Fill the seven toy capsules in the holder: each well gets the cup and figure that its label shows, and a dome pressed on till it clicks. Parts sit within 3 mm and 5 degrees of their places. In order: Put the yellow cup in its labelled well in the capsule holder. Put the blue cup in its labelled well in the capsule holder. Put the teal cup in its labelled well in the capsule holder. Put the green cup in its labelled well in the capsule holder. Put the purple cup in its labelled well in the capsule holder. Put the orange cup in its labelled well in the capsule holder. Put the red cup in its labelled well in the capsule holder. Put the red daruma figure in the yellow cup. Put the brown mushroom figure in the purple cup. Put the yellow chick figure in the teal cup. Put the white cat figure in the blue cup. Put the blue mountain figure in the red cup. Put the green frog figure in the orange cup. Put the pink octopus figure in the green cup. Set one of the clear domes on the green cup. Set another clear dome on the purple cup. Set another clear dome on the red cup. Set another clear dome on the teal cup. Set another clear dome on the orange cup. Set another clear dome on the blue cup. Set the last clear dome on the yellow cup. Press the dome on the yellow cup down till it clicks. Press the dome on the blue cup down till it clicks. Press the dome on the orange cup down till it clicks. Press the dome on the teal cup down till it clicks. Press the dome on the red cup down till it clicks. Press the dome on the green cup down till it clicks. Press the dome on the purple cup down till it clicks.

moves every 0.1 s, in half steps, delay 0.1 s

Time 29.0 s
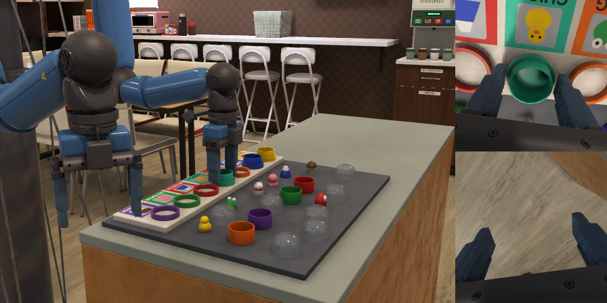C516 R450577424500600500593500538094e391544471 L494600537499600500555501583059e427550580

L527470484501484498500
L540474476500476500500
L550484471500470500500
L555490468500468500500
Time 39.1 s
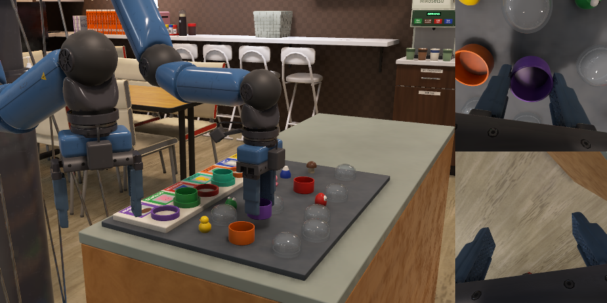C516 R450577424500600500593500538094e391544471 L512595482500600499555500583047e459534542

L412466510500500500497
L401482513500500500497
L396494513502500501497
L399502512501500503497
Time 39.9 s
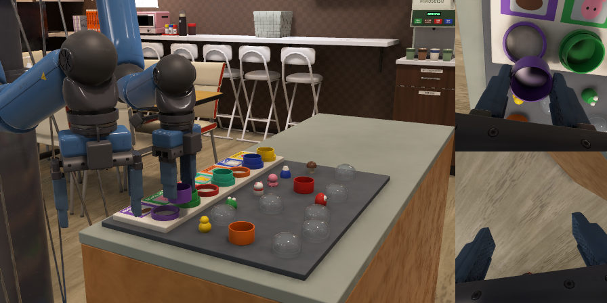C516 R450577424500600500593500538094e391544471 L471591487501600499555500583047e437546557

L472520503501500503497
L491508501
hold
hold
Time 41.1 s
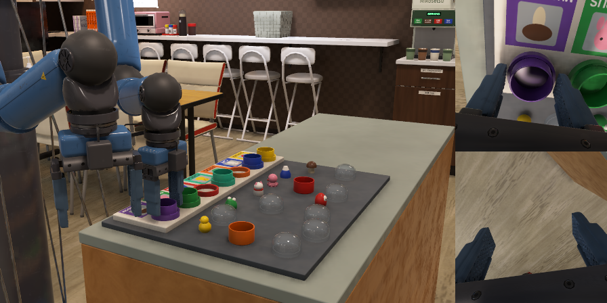C516 R450577424500600500593500538094e391544471 L466599487500600500555500583059e434547561

hold
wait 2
L508480496
L520464490
L548472472
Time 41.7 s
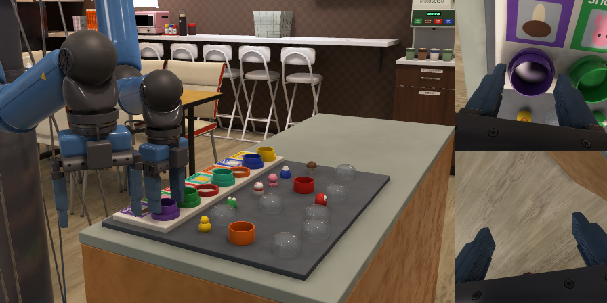C516 R450577424500600500593500538094e391544471 L467596487500600500555500583059e434547560

L574488456
L588496447
L590498446
L590500448
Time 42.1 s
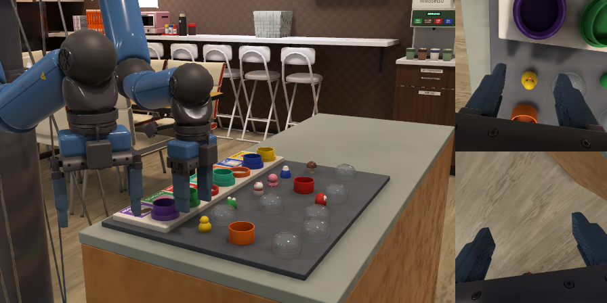C516 R450577424500600500593500538094e391544471 L483594477499600500555500583059e443542549

L586502451
L574506457
L556510466
L530508481
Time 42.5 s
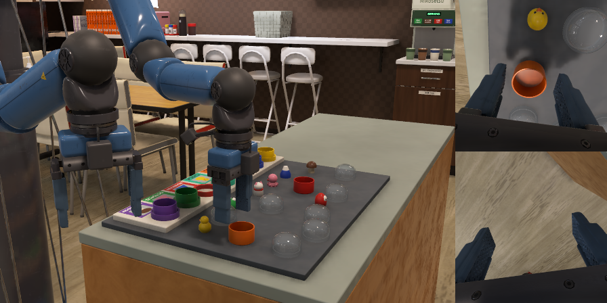C516 R450577424500600500593500538094e391544471 L501595467499600500555500583059e456531535

L510502495
hold
hold
hold
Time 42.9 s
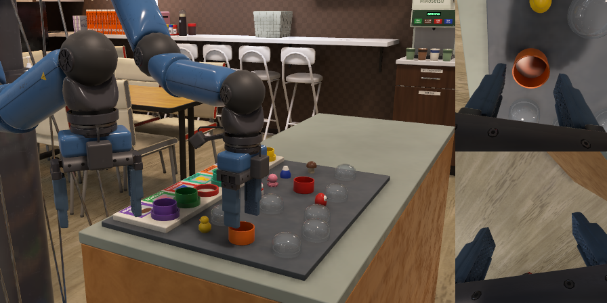C516 R450577424500600500593500538094e391544471 L503596465500600500555500583059e459527531

hold
L500512500
L500526500
L500530500498502499500
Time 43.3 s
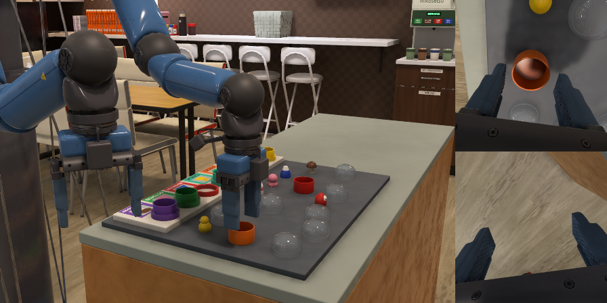C516 R450577424500600500593500538094e391544471 L503598466500600500555500583059e459527531

L500526500498502499497
L499516502
L500506500
L498502499500500500497
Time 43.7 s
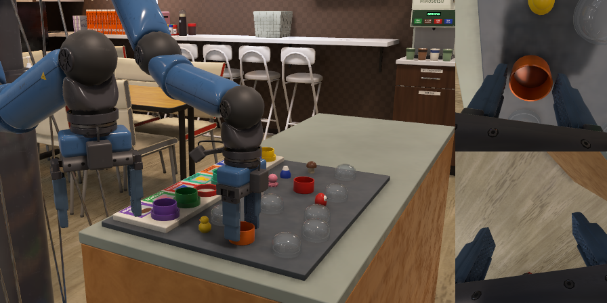C516 R450577424500600500593500538094e391544471 L503602465500600499556501583056e460526531

hold
L500498500500500500497
hold
L500498500500500500497
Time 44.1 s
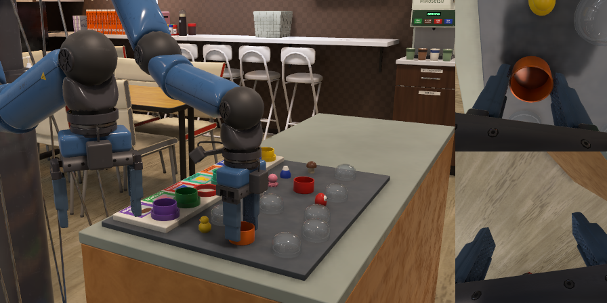C516 R450577424500600500593500538094e391544471 L503603465500600499556501583050e460526531

hold
L500500500501500498497
hold
L499500502500500500497
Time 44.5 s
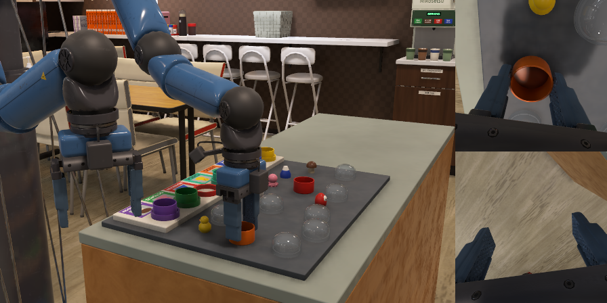C516 R450577424500600500593500538094e391544471 L503603465501600499556500583047e459526530

L499496502500500500497
L499474508500500500497
L500452519500500500497
L501442547500498500497
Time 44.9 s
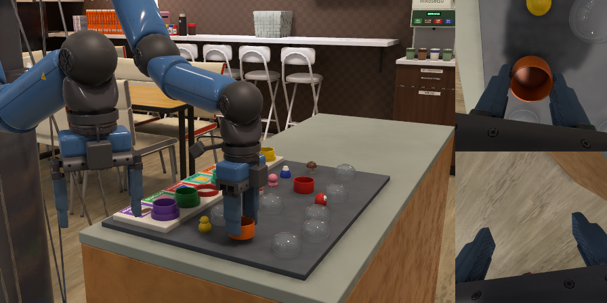C516 R450577424500600500593500538094e391544471 L503599467501600499556500583047e459528532

L500442576500498500497
L499456595501500503497
L501474604501500503497
L501488608502500501497
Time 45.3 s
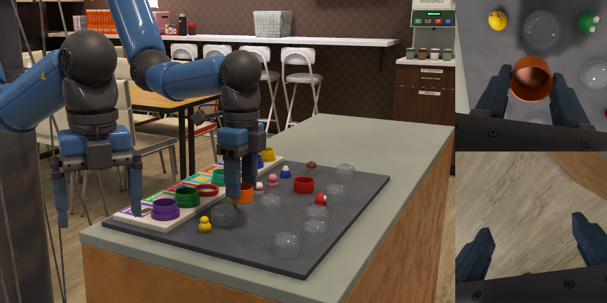C516 R450577424500600500593500538094e391544471 L503588483500600499555501583047e454537544

L501496608502500501497
L499498608502500501497
L499500609502500501497
L501502610500500500497
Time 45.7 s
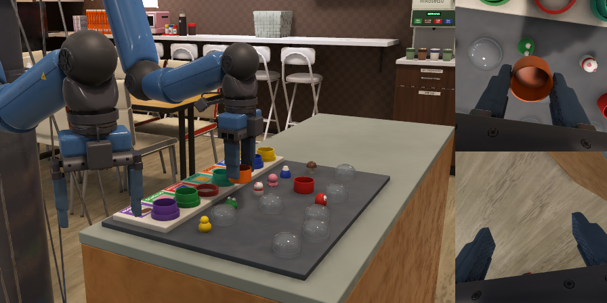C516 R450577424500600500593500538094e391544471 L503587507500600499555501583047e447544559

L501502610500500500497
L501502608502500501497
L501506608502500501497
L502514606
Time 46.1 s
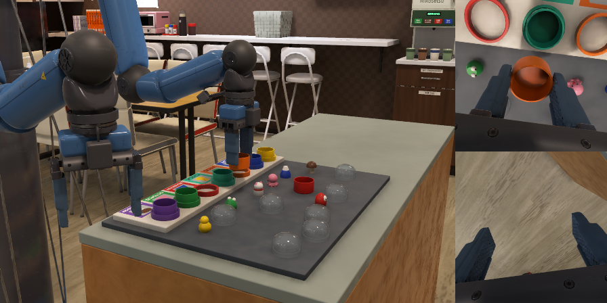C516 R450577424500600500593500538094e391544471 L504587531500600499555501583047e439548572

L501520602502498501497
L499532582502498501497
L500538555503500499497
L501526528
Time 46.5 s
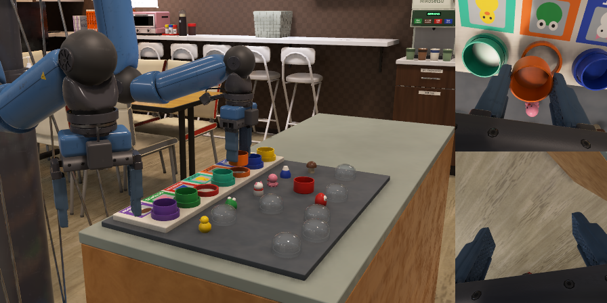C516 R450577424500600500593500538094e391544471 L504593551499600499555501584047e431550579

L501510509
hold
L500500500500500500497
L498500499500500500497
L498506499500500500497
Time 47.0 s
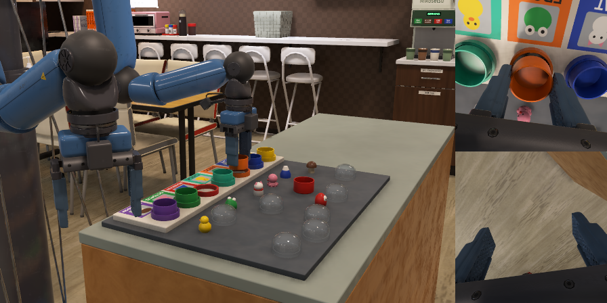C516 R450577424500600500593500538094e391544471 L504595553500600500555500584047e430550580

L500512500500500500497
L500518500500500500497
L500520500500500500512
L500512500
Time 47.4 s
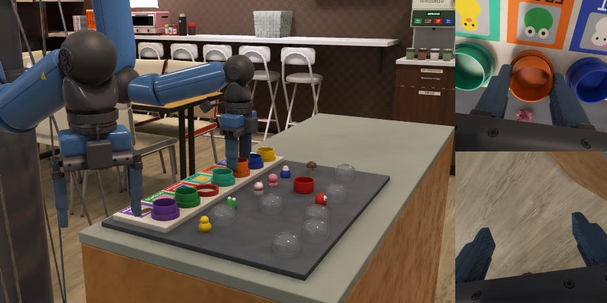C516 R450577424500600500593500538094e391544471 L504597553500600500555500584047e429550580

hold
hold
hold
hold
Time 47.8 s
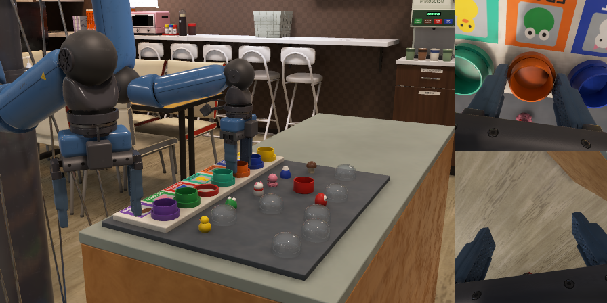C516 R450577424500600500593500538094e391544471 L504599553500600500555500584059e429550580

hold
hold
L513486492
L532472481
L556474466
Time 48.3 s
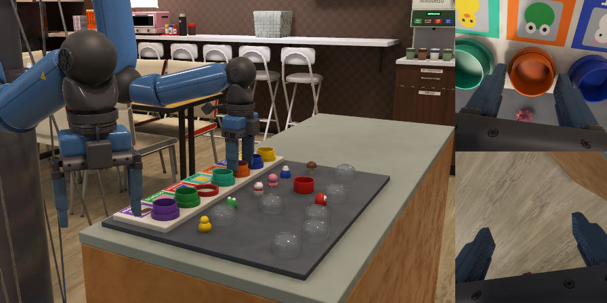C516 R450577424500600500593500538094e391544471 L506597552500600500555500584059e430550579

L574484456
L584490451
L586496451
L586500451498500499500
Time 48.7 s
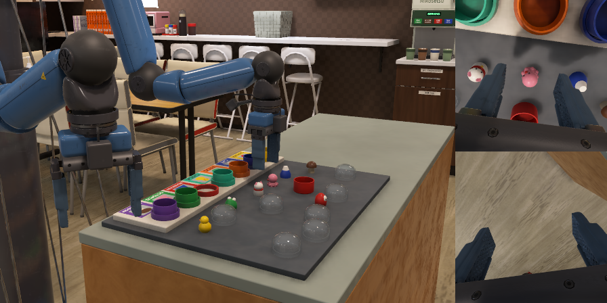C516 R450577424500600500593500538094e391544471 L522594542499600500555500584059e447547573

L582502452
L569506458
L553510469
L529506484
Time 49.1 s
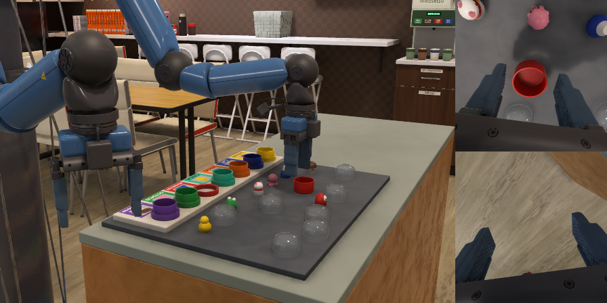C516 R450577424500600500593500538094e391544471 L539595532499600500555501584059e464539565

L508500494
hold
hold
hold
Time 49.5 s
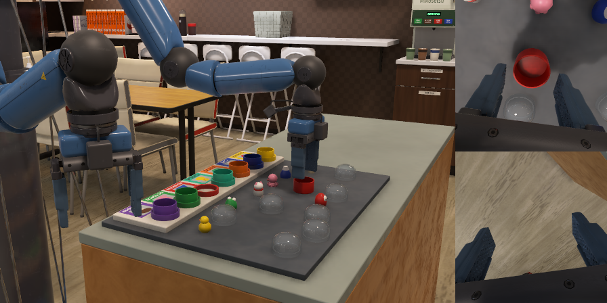C516 R450577424500600500593500538094e391544471 L541595531500600499555501584059e468537563

hold
L500514500500502500500
L499526502501502498500
L499530502
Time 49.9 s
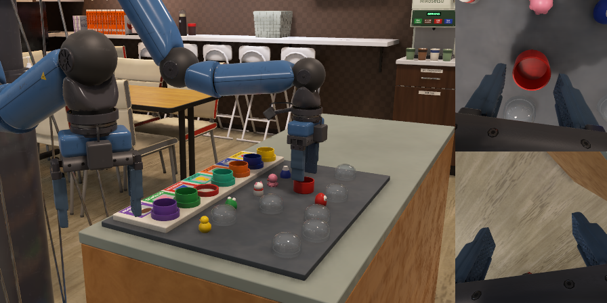C516 R450577424500600500593500538094e391544471 L541598531500600500556500583059e468537563

L500528500500500500497
L500516500500500500497
L500506500
hold
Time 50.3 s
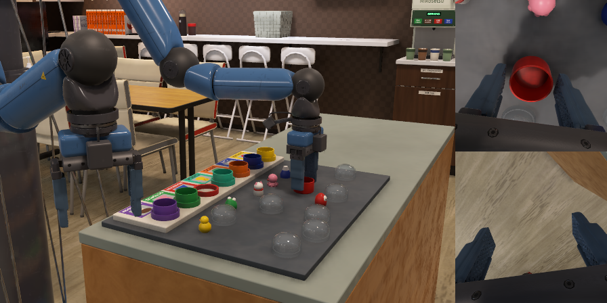C516 R450577424500600500593500538094e391544471 L541603531500600500556500583059e468537563

hold
L500498500500500500497
hold
L499500502500500500497
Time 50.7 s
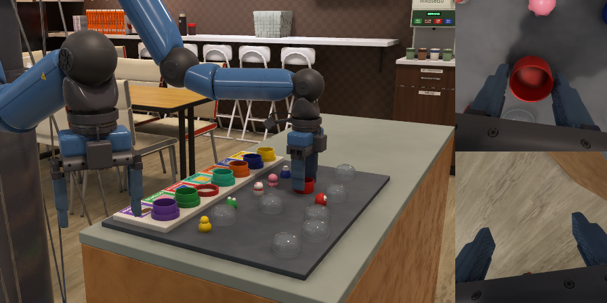C516 R450577424500600500593500538094e391544471 L542603531500600500556500583053e468537563

hold
L500500500500500500497
hold
L500498500500500500497
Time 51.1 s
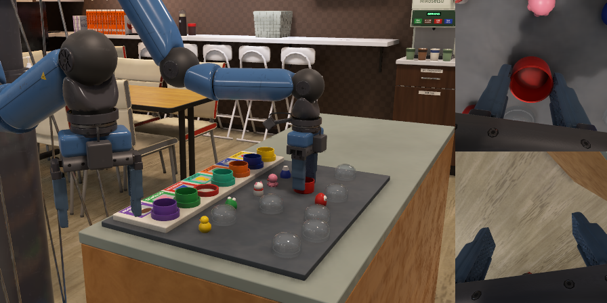C516 R450577424500600500593500538094e391544471 L542603531500600500556500583048e468537563

L500494500
L498476499500500500497
L492458499500500500497
L466452495500500500497
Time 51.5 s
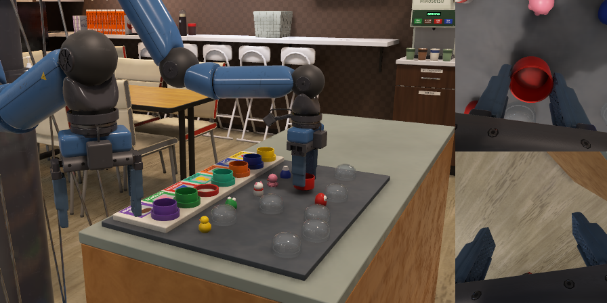C516 R450577424500600500593500538094e391544471 L541599531500600500556500583047e468537563

L436456489500500500497
L415474484500500500497
L405488482500500500497
L403496482499500502497
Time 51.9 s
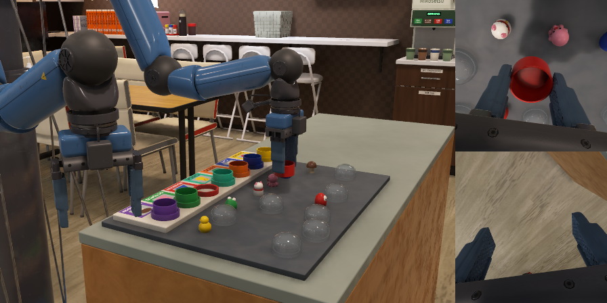C516 R450577424500600500593500538094e391544471 L527592528501600500556500583047e458542565

L403500482499500502497
L403502482501498503497
L403502482501498503497
L403504482500500500497
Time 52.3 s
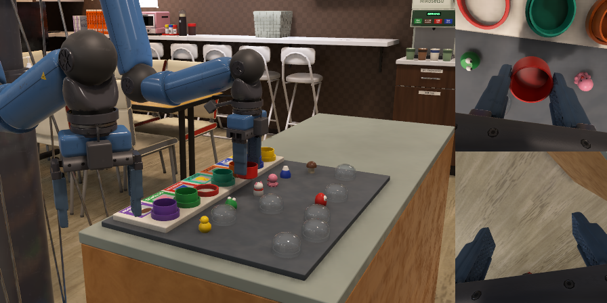C516 R450577424500600500593500538094e391544471 L505591524500600500555500584047e443547569

L409508482500500500497
L425514485499500502497
L444520490499500502497
L470514496
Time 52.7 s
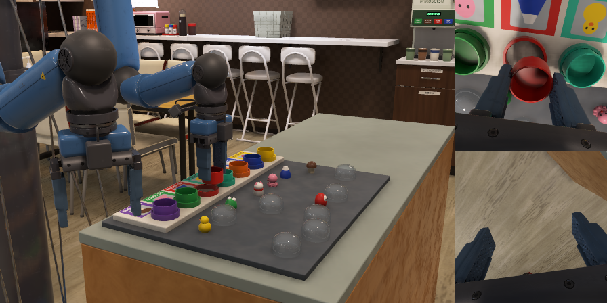C516 R450577424500600500593500538094e391544471 L487594521500600500555500583047e432550575

hold
L500500500
hold
L500502500
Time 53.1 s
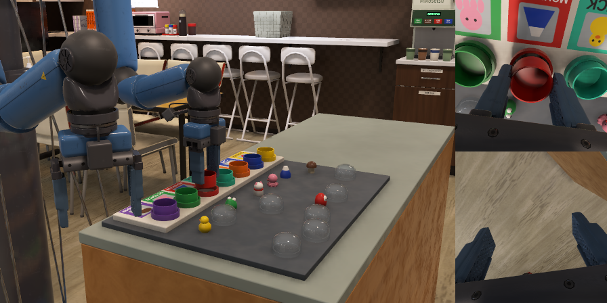C516 R450577424500600500593500538094e391544471 L485595520500600500555500584047e430550577

L500506500
L500512500
L500520500
L500522500500500500512
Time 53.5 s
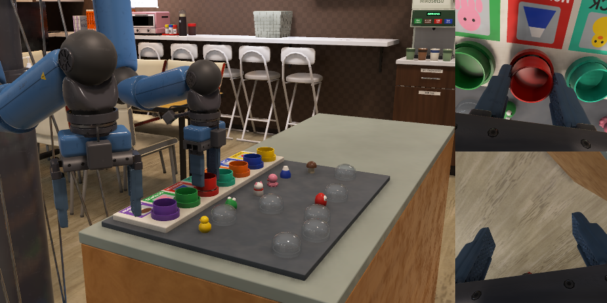C516 R450577424500600500593500538094e391544471 L485597520500600500555500584047e429550577

L500512500
hold
hold
hold
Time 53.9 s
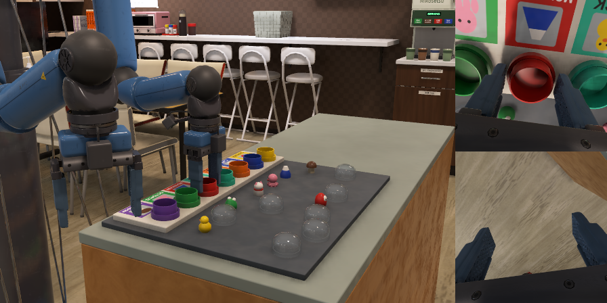C516 R450577424500600500593500538094e391544471 L485599520500600500555500584059e429550577

hold
L500474500
L507450498500500500497
L542456489
L578474482
